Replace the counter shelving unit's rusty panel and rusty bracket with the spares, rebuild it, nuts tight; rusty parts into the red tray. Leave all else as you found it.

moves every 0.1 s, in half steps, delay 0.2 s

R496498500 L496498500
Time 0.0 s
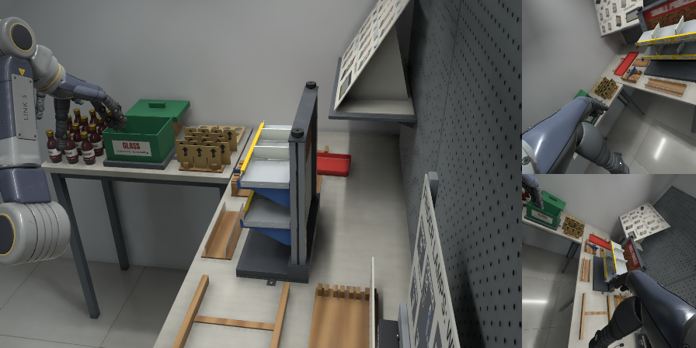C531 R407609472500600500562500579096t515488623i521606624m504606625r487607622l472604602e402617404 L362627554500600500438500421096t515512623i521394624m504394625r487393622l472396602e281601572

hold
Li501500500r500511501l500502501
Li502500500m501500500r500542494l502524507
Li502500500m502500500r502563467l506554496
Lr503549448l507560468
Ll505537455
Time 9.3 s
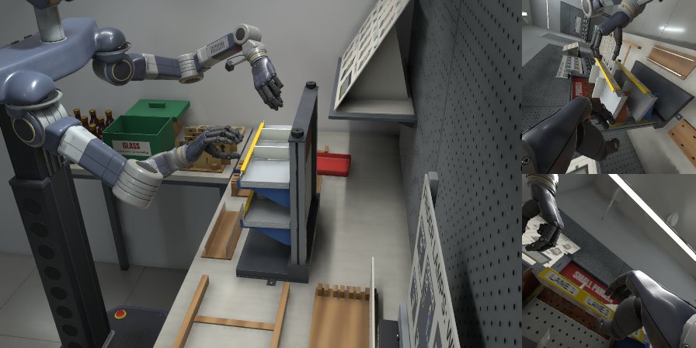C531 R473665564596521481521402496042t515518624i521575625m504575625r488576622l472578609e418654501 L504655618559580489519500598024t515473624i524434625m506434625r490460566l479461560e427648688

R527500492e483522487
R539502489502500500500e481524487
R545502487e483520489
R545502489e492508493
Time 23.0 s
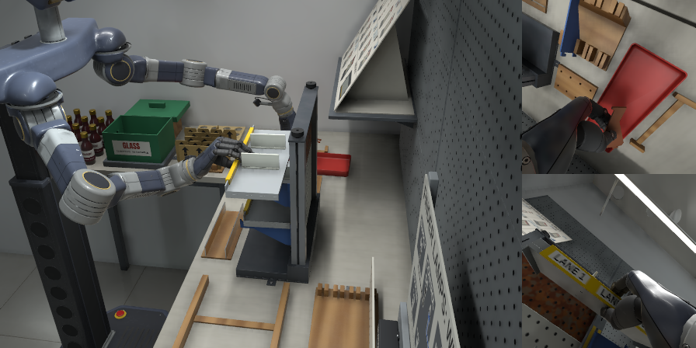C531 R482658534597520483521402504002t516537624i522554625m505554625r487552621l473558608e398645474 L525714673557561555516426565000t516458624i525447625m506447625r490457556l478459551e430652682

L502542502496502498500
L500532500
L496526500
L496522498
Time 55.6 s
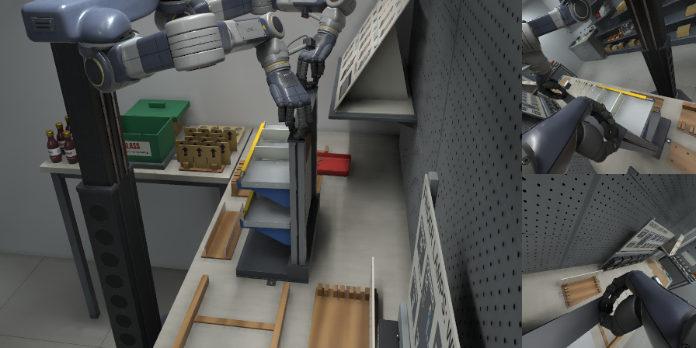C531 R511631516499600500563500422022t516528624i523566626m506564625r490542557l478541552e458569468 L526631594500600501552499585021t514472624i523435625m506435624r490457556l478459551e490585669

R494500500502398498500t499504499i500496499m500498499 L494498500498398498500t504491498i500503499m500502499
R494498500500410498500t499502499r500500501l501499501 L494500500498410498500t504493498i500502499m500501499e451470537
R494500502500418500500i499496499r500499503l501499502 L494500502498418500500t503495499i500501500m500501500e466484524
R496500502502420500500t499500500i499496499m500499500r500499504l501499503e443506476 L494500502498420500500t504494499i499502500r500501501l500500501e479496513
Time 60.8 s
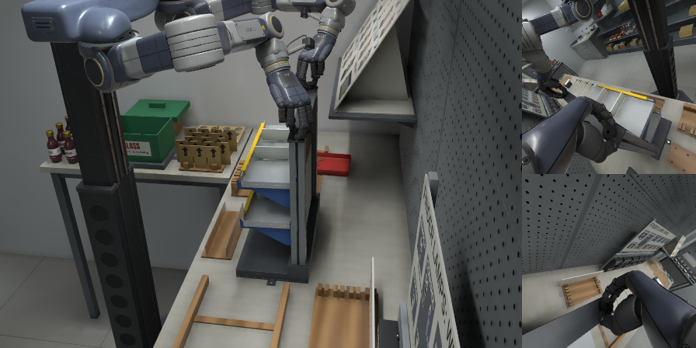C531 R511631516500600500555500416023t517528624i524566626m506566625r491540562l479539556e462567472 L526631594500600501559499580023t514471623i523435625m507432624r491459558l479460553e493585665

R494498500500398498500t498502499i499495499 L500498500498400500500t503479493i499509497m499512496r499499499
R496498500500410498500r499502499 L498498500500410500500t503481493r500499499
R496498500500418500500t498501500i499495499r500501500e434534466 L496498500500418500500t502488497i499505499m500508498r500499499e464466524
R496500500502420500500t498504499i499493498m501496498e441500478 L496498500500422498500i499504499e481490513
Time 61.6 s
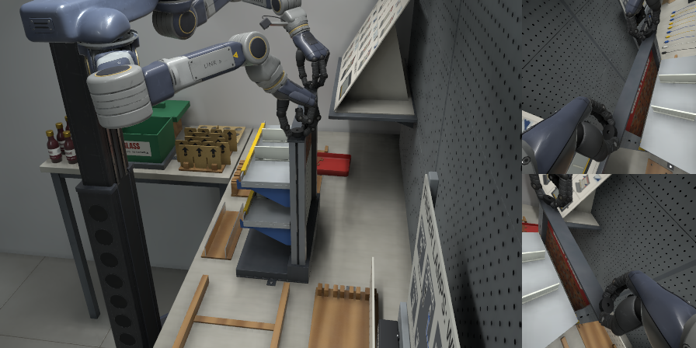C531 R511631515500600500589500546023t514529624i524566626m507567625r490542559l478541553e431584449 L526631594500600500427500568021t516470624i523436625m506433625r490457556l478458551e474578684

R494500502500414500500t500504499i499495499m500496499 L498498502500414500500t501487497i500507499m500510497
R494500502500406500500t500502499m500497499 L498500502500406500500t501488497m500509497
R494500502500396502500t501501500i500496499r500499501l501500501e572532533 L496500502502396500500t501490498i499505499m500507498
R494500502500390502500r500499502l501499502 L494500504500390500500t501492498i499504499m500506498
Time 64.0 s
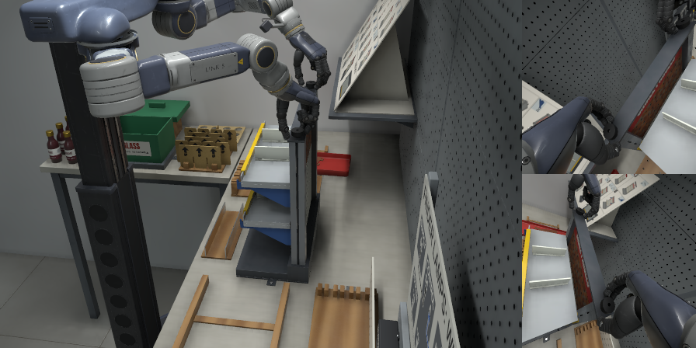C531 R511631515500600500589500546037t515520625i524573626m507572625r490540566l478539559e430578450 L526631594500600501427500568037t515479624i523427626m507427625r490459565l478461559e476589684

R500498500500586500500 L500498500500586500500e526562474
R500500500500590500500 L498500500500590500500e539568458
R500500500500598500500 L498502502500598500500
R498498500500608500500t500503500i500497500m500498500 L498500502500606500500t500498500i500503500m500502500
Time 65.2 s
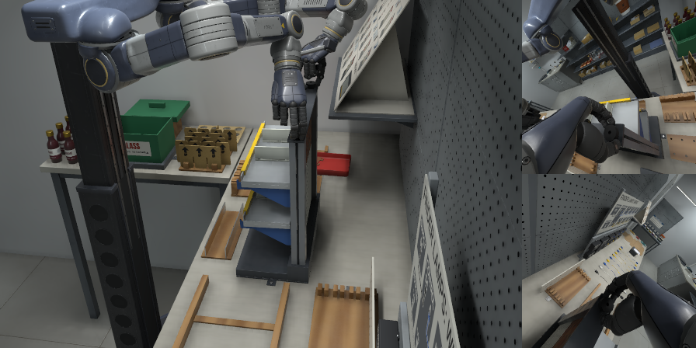C531 R511632516500600500499500400021t514529624i524566625m506565624r490540564l479540557e468564481 L527631594500600500594500534022t516472624i523436625m506435624r490459564l479461558e499588653

R494496500500496500500t502515496r500500497l501501498 L494496500500496498500t501478493i499509497m500508497r500500497l501499497
R496496500502460500500t502513497i498492498m500495499r500500497l501501498 L494496500500462498500t501482495i499507498m500507498e486478529
R496498500502414500500t502509498i499494498m500497499r500500497l500501498e466518444 L494498500500416498500t500486497i499505499m500505499r500500497l500500498e465478570
R494498500500392498500t501507499i500495499m500499500l500500498e451546419 L494498502502390498500t501491498i499503499m500503499l500500498
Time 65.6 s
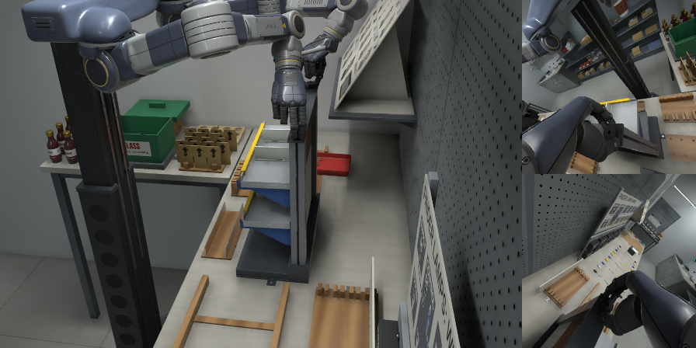C531 R511631516499600500512500401021t515529624i524566625m506564625r491540560l479540554e466563480 L526631594500600500590500544020t515472624i523437625m506435624r490460561l479460555e498586656

R494498500500388498500t500505499i500496499m501500500r500501498l500500498e434554409 L496498500500384500500t501494498i500502499m500502499r500499497l500500498
R496498500500388500500t499503499i499497499e422562415 L498498500498386500500t503495499i500501500m500501500l500499499e436502582
R498498500500392500500t498501499m500500499r499502500l500500501e415570422 L498498502498392500500t503497499i500501500
R498498502500402498500r499501502l500500502 L498498502498400498500r499499501l500499501
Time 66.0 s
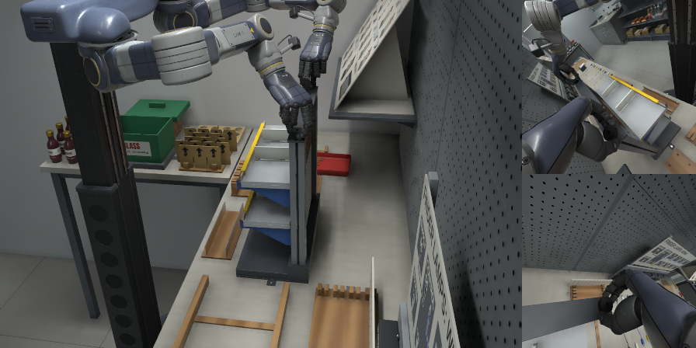C531 R511631515499600500581500442023t516529624i524567626m507565625r491540558l479541552e453574461 L526631594500600501527499596022t514472624i524436625m506434625r490459557l479460552e485585675

R496498502502410498500r500501503l500499503 L498500502500408498500
R496498502502416500500t500505499i500493499m500498500r500500502 L498500502500416500500t501495499m500503499l500500501e471476518
R496498502502420500500t501510498i499490498m500495499l501500500 L498500502500420500500t501493499i499503499m500504499e485504513
R496500504502422500500t502516495i499488497m500492497r500501498l500501498 L498500502498422498500t502492498m500505498r500499499l500500499e498516504
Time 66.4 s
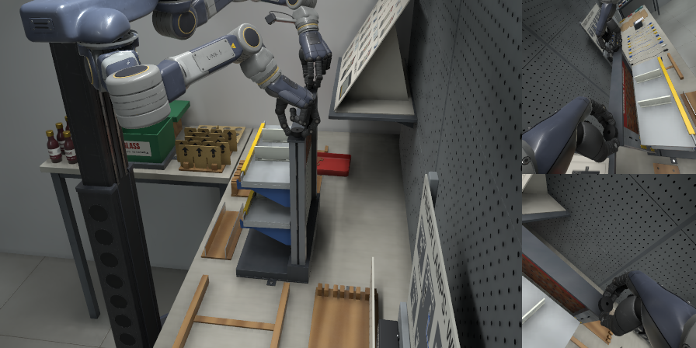C531 R511631515500600499600500508023t514529624i524568626m506566625r490541560l478540555e436585451 L526631594499600501459499591022t516472624i524436625m506433625r490458559l478459553e474577683

R496500504502424500500t502512496i499490497m500493497 L496500504500422498500r500499498l500499498e510510495
R496500504502420500500t502508498i499492498m500495499r500501497l500501498 L496500502500418500500t501494498e531528482
R494500506502414502500t502506499m500496499l500501498e525536510 L498500502500414500500t501494499i500504499e551534463
R494500506500408502500t501505499i499493498m500497499r499501498 L496500502500408500500t501492498i500505498m500507498r500500499
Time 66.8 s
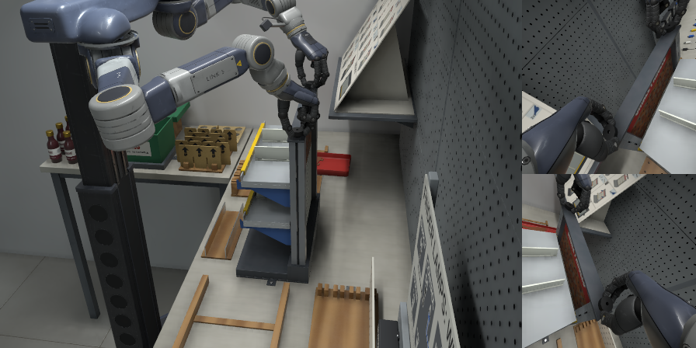C531 R511631515501600499578500562021t515531623i524568626m506565625r490542558l478541553e432593449 L526631594500600500414500552021t516471624i523436625m506433625r490457557l478458552e476581682

R492500505500400502500t501504499i499494499e564524528 L496500502502400500500t501490498i499506499
R492500503502392504500t501503499m500498499e578510537 L496498502502392500500
R490500503500388504500i499495499r500499501l501499501e593500550 L494500502502388500500e567464396
R490500503500384502500t502503500e596490561 L492500503500386500500t500493498i499504498m499505498e547438391
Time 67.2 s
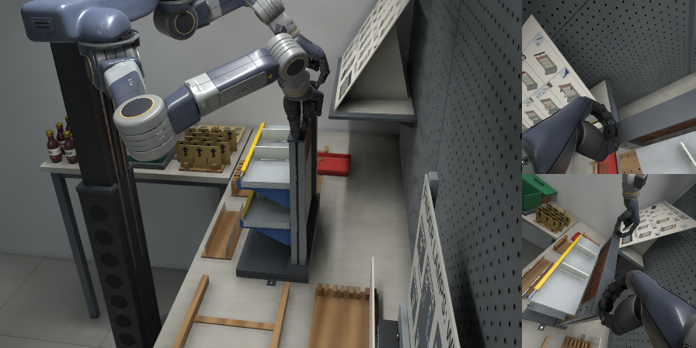C531 R512631515501600500515500599022t514530624i524568626m506566625r489543556l478542551e444598454 L527631594500600500402500480021t517471624i524436625m507434625r490457556l478458551e490578667

R490500503500382504500t503504499e594466568 L492500503502386500500t500496499i500503499m499504499e531428390
R488500503500394504500t502504499i500496499e578438565 L492498503502394500500t500498499i500502499m500502499e518444405
R490498501498434502500t501502500i500499500m500500501e547444543 L490498501500432502500t499499500i500501500m500501500e510474445
R490498501498472502500t500501500i500502500m500502500e522468524 L490498501500472502500t499500500i499499500m501499500
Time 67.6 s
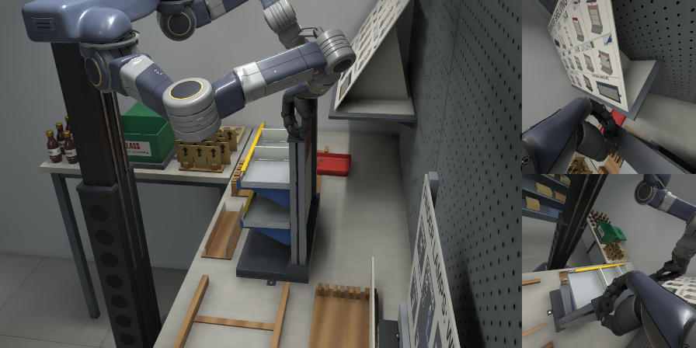C531 R512631515501600501436500577022t514528624i523566625m506565624r490542558l479541552e462590467 L527631594501600500449501414022t517471624i524436625m506434625r490457556l478458551e498565645

R490498501500488502500t500499500i500503500m500503500e513480515 L490498501500488502500t499502500i499498500m500498500
R492500501500502502500t500498500i500505500m500504500e506490506 L492500499500504500500t499503500i499497500m500496500
R494500502500550502500t501497499i500506500m500505500e474500474 L496500500498550502500t499504500i500496500m500495500r500500501e492508534
R496498502500596500500t502496500i500504500m500504500r500500503l500500502 L496500500498596502500t499505500i500494500r500501504l500500503e483526575
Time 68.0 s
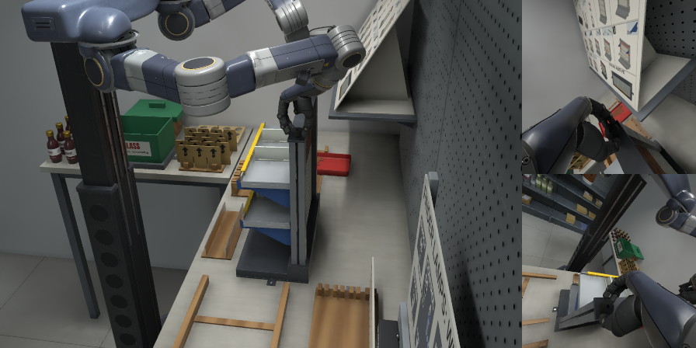C531 R511631515501600500427500569029t512525624i523570626m506568625r490542558l479541552e464585469 L526631594501600501460501408027t517474624i524432626m507431625r490457556l478458551e498564642

R496498500500614500500t503496500m500503500r500500504l500499503 L496500502500614500500m500498500l501502505e475550601
R496496502500618500500r500499503e410508440 L496498502500616500500i500498500r500503504l501503504e460552612
R498498502502616500500t501499501r500500502e409494450 L498498502498614500500t499501500r500502504l501502504
R500496504502612498500i500499500r500500502l500500502 L500498502498610500500
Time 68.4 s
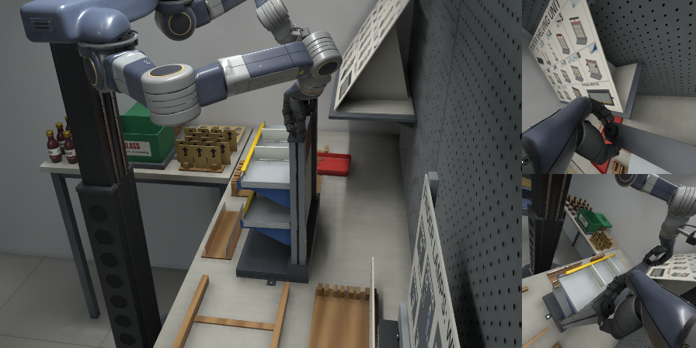C531 R511631515500600499497501600037t515521624i523573626m506572625r490541561l478540555e447585456 L526631594499600501407500464036t516478624i524427626m507427625r490459561l478460556e492572662

R498498502502600500500r500500502 L500498502498600500500r500500502
R498500502502588500500r500500502e455476487 L500500502498588500500r500500502l500500502
R500500502502582498500r500500502l501500502e472492492 L500500500498580500500r500500502
R500498502502578498500e488494497 L500498500498578500500
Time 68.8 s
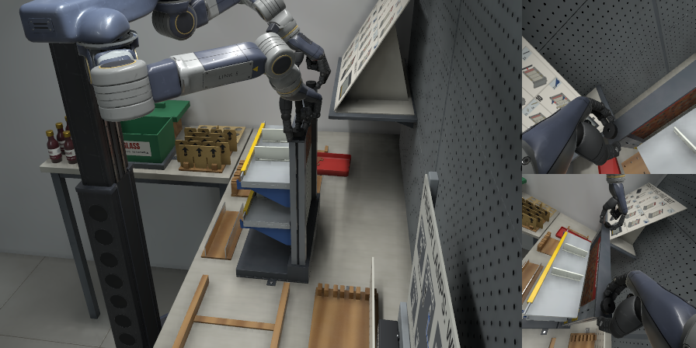C531 R511631515499600499567501574037t515521625i523573626m506572625r490541563l478540557e432579450 L526631594499600501407499538036t515479624i524427626m507427625r490460564l479461558e479581680

R498498500502576500500e504502500 L500498500498576500500
R498498500500576500500r500499501l500499501e526526504 L500498500498576500500
R498498502500582500500e545520513 L500498500498582500500e513566487
R500498502500588500500r500499501 L498498500498586500500e535594462
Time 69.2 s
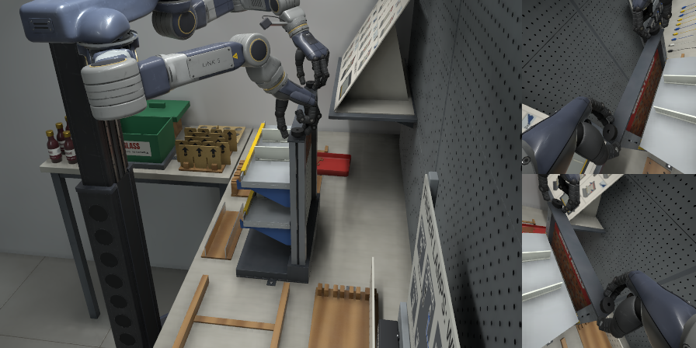C531 R511631515499600500597500525037t515521625i523572626m506572625r490541565l479539559e432580450 L526631594500600501444499583036t515479624i524427626m507427625r490460565l478461560e475589684

R500500500498594500500 L498500502500594500500
R498500500498604500500 L498502502502604500500
R498500500500612500500t500507500i500494500m500496501e603476573 L498500500500610498500t500496500i500505500m500505500
R498500500500614502500e596462587 L498500500500614500500
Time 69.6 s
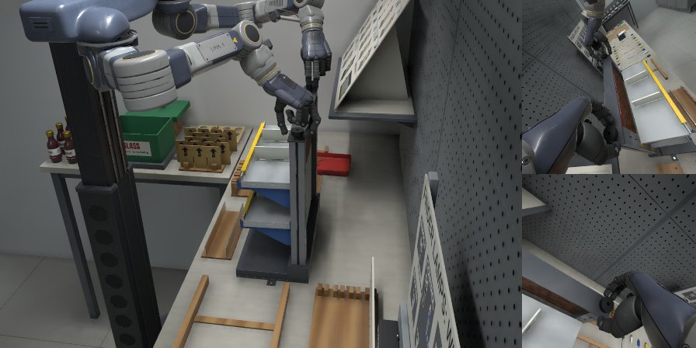C531 R511631516500600501589500455037t515521625i523572626m506572625r490540566l478539559e448576458 L526631594500600500512500599036t515479624i524427626m507427625r490460565l478461560e484603674

R496500500498616502500i500494499m500495500e582450592 L496500500502616500500i500506500m500505500e566460416
R494498500498618502500t500504499m500498499e564448592 L494498498502618500500t499500500m500503500e556420416
R494496500498600502500t501509497i500495499m500496498r500500498l501501499e545468573 L496496498500598498500t500493499i500504499m500503499r500499500l501500499e541410427
R494496500500554502500t501514496i499493499m500494498r500500497l501501497 L498494498500552498500t501479494i499509497m499509496r500499498l501499498
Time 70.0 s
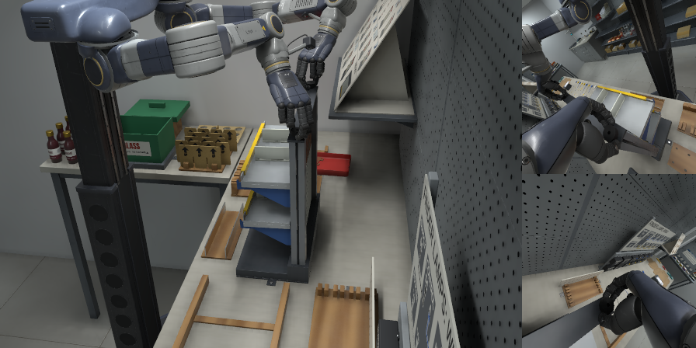C531 R511631516501600500523500403025t515527625i524567625m506568625r490540566l478539559e465566476 L526632594499600500584501554028t516476624i524434626m507433625r490460565l478461560e497594657

Ri499493498m500493498r500500497 L494496500t503467488i498515495m499514494r500500497l501500497
Rt501509498i499494499m500495499r500500497l501500497 Lt502475491i498511496m499511495r500500497l501500497
R492496499t501510497r500500497 Lt501477492m500511496r500500497
R492496499500482500500r500500497l500500498 L494496500502482500500t501480494i499509498m500509497r500500497l500500498e495482508
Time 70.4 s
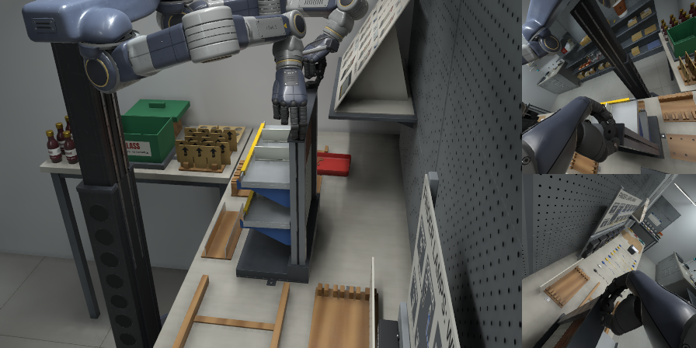C531 R512631516500600500499500400022t515529624i524566625m506567625r490540562l479540556e468565481 L527631594500600499594500534020t516471624i523437624m506436624r490460563l479461557e499588653

R492498499500436500500t500508498i499496498m500496498r500500497l500500498e476500466 L494496500502438498500t500483495i500507498m500507498r500500497l500500498e475474546
R492498499500400500500t499506499i499496499m500498499l500500498e456522435 L494498500500400498500t500487497i500505499m500505499l500500498
R492498499500386500500t499505499i499497499r500501498l500501498e439542416 L494498502500386500500t500492498i499503499m500504499r500499497l500499498
R496498500500384500500t498506499i499495499m500497499e424556407 L496498500500384500500t501494499i499501500m500503499l500499498
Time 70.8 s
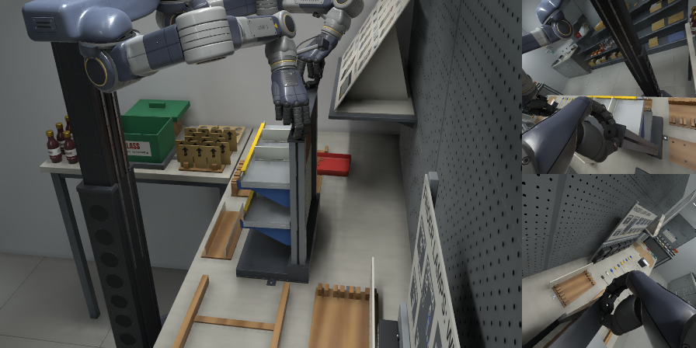C531 R511631516500600500540500408023t517529624i524566625m506567625r490540559l479540553e463566473 L526631594500600500572500569021t515472624i524437625m506435625r490460559l479461554e494585663

R496498500500382498500r500501499l500501499 L496498500500384498500t502496499i499500500m500502499
R496498500500388498500r500501499l500501499 L496498500498388498500t502497499r500498500l500499499
R496496500500402498500t498505499i499495499m500497499 L496498502498402498500t502498500r500499501l500499501e447470541
R496498500500412498500t498503499i499496499r499501499 L498500502498412500500t502495499m500503499e464490528
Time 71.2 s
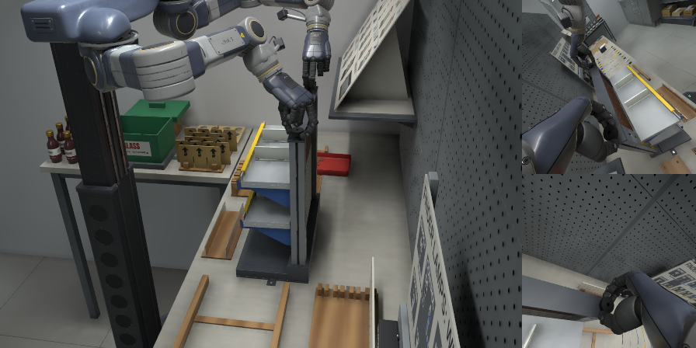C531 R511631516499600500595501470023t516530624i524567626m506567625r490541557l478541552e445577456 L526631594500600501495499600023t514473624i523436625m506434625r490459557l478460552e479580680

R496498500500416498500m500498499r500501500l500500501 L498500502500416500500t502491498i500503499m500506498e479492515
R496498500500418498500t498502499i500497499r500500501 L498500502500420498500t502489497i500504499m500507498r499499499l500500499e492494505
R496498500502422498500i500495499m500497499r500500502l501499502 L498500502500424498500i500505499m500509498r499499498e508512497
R496498500502420500500t499505499i499494499m500496499r500500501l501499501 L496498502500420498500e527534486
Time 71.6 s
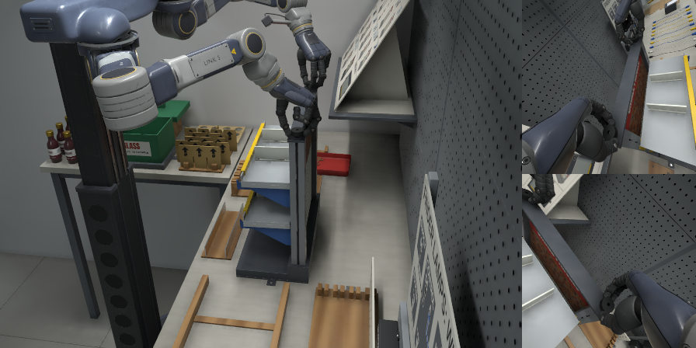C531 R511631515499600499595501532023t515529624i524567625m506568625r490542557l478541552e432585449 L526631594500600500437499578021t515471624i523436625m506433625r490458558l478459553e474577684

R496498502500414500500t500509498i499493498m500494498r500501499l500500499e520544505 L496498502500414498500i499505499m499509497l500499499e544534471
R496498502500410498500i499493498 L496500502500410500500t501493499m499507498
R496498502500402498500t500508498r500501498e557534524 L496500502502404500500t501494499i499504499m499506498
R496498502500394500500t500504499i499497499m500497499 L496500504502396500500t501495499i499503499m500505498
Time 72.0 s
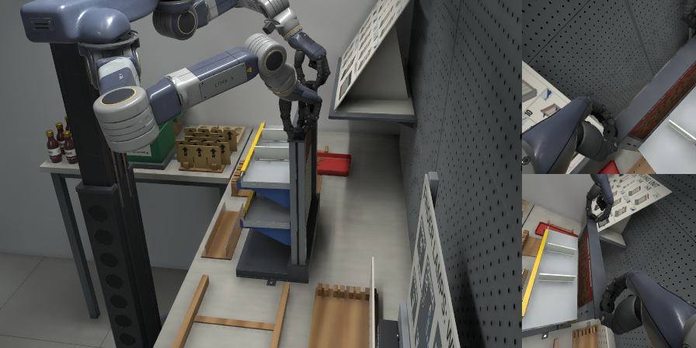C531 R511631515500600500557501582022t515529624i524566625m506567625r490543557l478541552e435594450 L526631594500600499403500525021t516471624i524436625m506433625r489457557l478458551e481582678

R496498502500390500500e589506546 L494500504502388500500t500497499i500502499e571470396
R494498504500388500500t501503499i500497499r500499501 L494500504502386500500t500498500m500504499l501501501e558450384
R494498504500386500500t501506498 L494500504502386500500t499497499m500506498r500500501e538432384
R494498504500386500500e586454570 L492498503502388500500t500496499i499503499e525444395
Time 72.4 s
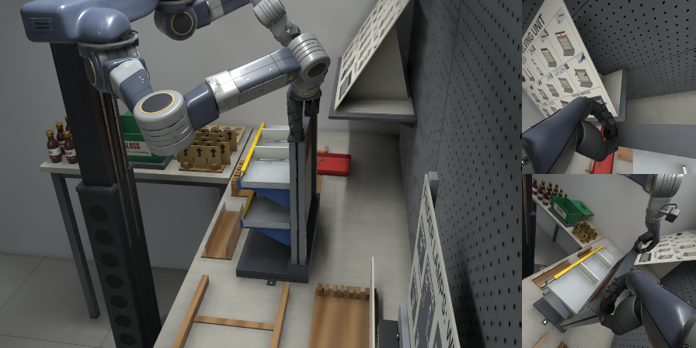C531 R511631515500600500478500598023t515528624i523565625m506567625r490543557l478541552e452596459 L527631594500600499416500446022t516472624i524436625m506433625r489457557l478458552e495573657

R496498504498420500500t499503499i499500500m500499500r500501499e557444552 L492498501502420500500t500498500i500501500m500502500e515472431
R496498504498464500500t499500500i499502500m500501500 L492498501500462502500t500501500i500499500m500499500r500500499l500499499e508494466
R494498504498486500500t499498500i500503500m500503500e513480515 L490498503500486502500t500502500i500498500m500498500e503498484
Rt499497500i500504500m500504500 Lt500503500i500497500m500497500e499490490
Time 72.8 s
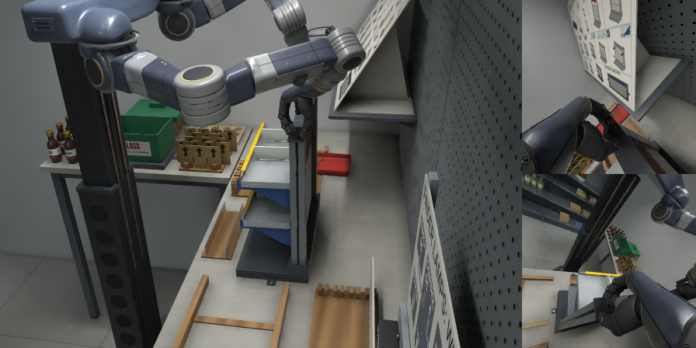C531 R511631515500600501428499569024t516527624i523565625m506567625r490543557l478541552e464588469 L527631594500600500460500408023t517472624i524435625m507433625r490457557l478459552e498565643

R496498502498534498500t499497500i500505500m500505500e481492481 L494498500500534500500t500504500i500497500m500496500e495502518
R498500500498584498500t499496500i500504500r500498503l500500502 L498500500500584500500t499504500i499495500m500496500r500502502l501502502e488522561
R496498500500612500500i500503501m500502501r500499504l500499503 L498500502500610500500t499504500i499495500r500503504l500501503e478540593
R496496500502618500500t500498500r500499504 L496498502500616500500i499497500r500501506l501502505e467556608
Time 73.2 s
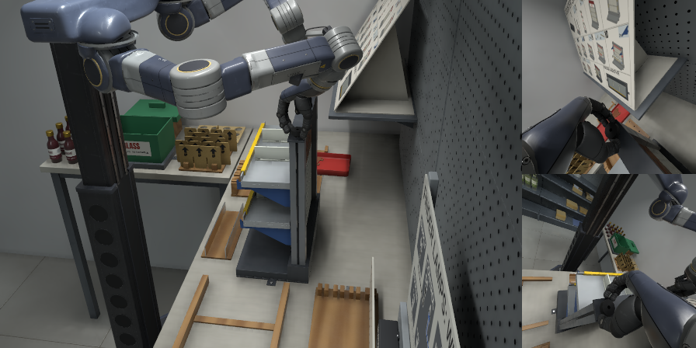C531 R511631516500600500440501580032t515523624i523570625m506571625r490543557l478541552e462586467 L526631594500600500444500417031t517476624i524431625m507429625r490458557l478458551e497564644

R498496502502616498500i500501500l501498503e407502446 L496498502500614500500t499502500r500500505l500501503e453560611
R498498502500614498500r500500502l501499503 L498498502498612500500r500501503
R498498502502604498500r500500502l501499503e426458473 L500498502498602500500r500500502l500500502e434542590
R500498500502592498500e447454486 L500498504498590498500r500500502
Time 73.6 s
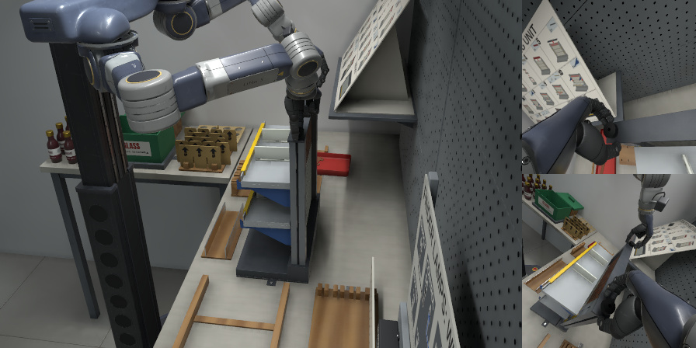C531 R511631515500600499523501597036t515521624i523572625m506573626r490541561l478539556e443586454 L526631594499600501401499489037t516479624i523427625m507427625r490460563l478460556e490574666

R498500500500584498500r499500502l500500502e466480492 L500498502498582498500
R498500500500580498500e484502495 L500500500498580500500r500500502l501500501
R500498500502578498500r500500502e500500500 L500500500498578500500l501500501
R498498500502578500500e518510503 L500500500500578500500
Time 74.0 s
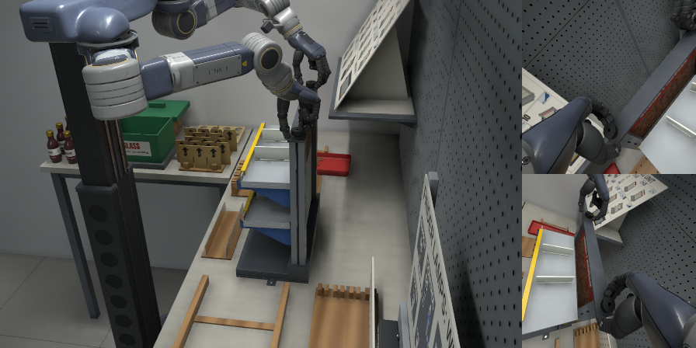C531 R511631515500600499584501555036t515521624i523572625m506573626r490541564l478539559e430579450 L526631594500600501420500560037t515479624i523427625m507427625r490460565l478460558e476585683

R498498502500582500500r500499501e543530511 L500498500500582500500l500501501e513560487
R500498502500588500500r500499501 L498498500500586500500e532594466
R500498502500592500500 L498500500500592500500e543584451
R498500502498600500500 L498502502500602500500
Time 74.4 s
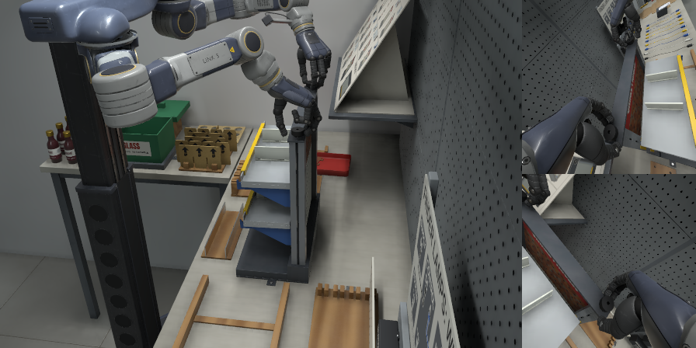C531 R511631515500600501600500496036t515521624i523572625m506573626r490541566l478539559e438581452 L526630594500600500469500595037t515479624i523427625m507427625r490460566l478461559e478599681

R498500500498610500500t500505500i501497500m500495499 L498500502500610500500t500496500i500504500m500505500
R498500500500614500500m500495499e599466583 L498500500500614500500e567482422
R496500500500616502500i500497500m500495500e582440594 L496498500502616498500t500496500i500504500m500505500e566458416
R494498498498618502500t500504500i500497500m500497500e566438595 L494498498502618498500t500497500i500504500m500503500e560422416
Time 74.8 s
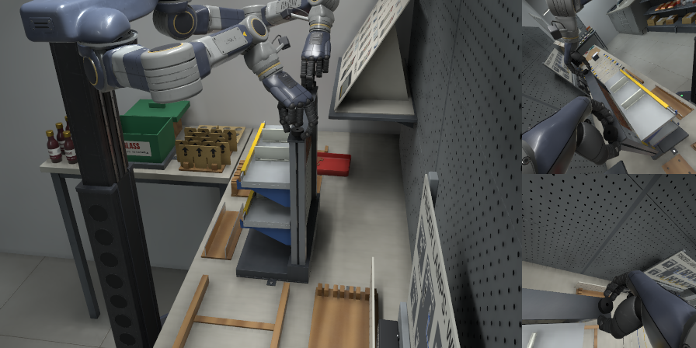C531 R511631516501600501566500425030t515524624i524570625m506569625r490540566l478539559e458574465 L526631594500600499548501588031t515476624i523430625m507431625r490460566l478461559e490603667

R492496499498608502500i500497500e547450583 L496496498502606500500t499500500i501500500m499500500e545402423
R494496500500564502500t500504499i500499500m500498499e525472550 L498494500502562500500t500488497i500504499m499505498r500500498l501499499
Rt502514496i499495499m500494498r500500498l501501498 L496496500502520498500t502475492i499511497m499511495r500500497l501500497
Rt503522493i498491497m500490496r500500497 Lt503466486i498516495m500516493r500500497l501500497
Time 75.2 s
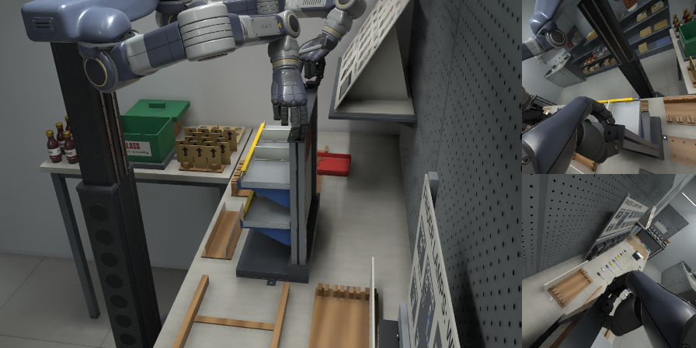C531 R511631516501600500501500400025t514527624i524567625m506566625r490540566l478539559e468563481 L526631594499600499594501535026t515474624i524433625m506434625r490460566l479461559e499588653

Rt503520494r500500497l501501497 Lt503471488i498510496m500513494r500500497l501500497
R494498500500490500500i499491498m500490497r500500497 L494498498500488500500t502472490i498510497m499514495r500500497e498484504
R496498500500448500500t503518495m499491497r500500497l500500498e482512469 L494498500500446498500t502475491i499508498m499513496r500500497l500500498e479476543
R496498500500406500500t502517495r500500497l500500498e462530433 L494498500502404498500t501478493i499507498m500510497r500500497l500500498
